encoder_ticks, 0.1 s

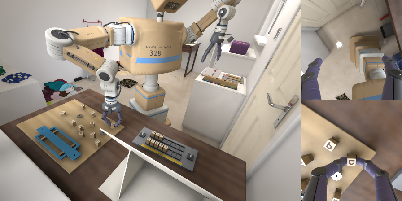R joints 89 71 -113 124 -69 -15 84, 257 -401 773, -1 0 -100, 56 83 0, 16, tips 0 -17 146, 0 15 147. L joints 149 27 -111 117 -72 47 -91, 308 201 1090, 0 0 -100, 0 -100 0, 126, tips 0 75 146, 0 -74 147. Torso joints 460. Base. Camera 802 -574 1292, -68 50 -54, 54 84 10
3057,2858,764,3457,1265,1879,3006,16,0,-17,146,0,15,147,3739,2351,782,3383,1228,2583,1009,126,0,75,146,0,-74,147,460,0,0,2048

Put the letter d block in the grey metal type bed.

3062,2861,767,3462,1259,1882,3009,1,0,-6,141,0,-1,139,3739,2351,782,3383,1228,2583,1009,126,0,75,146,0,-74,147,460,0,0,2048
